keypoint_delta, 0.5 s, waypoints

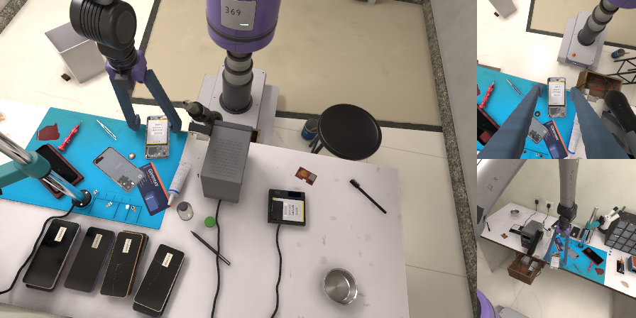R -227 775 499, 0 99 10, 100 0 -3, 102. Camera 815, 5 90 44, 100 -5 0

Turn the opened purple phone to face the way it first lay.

R505514469502502498496501452
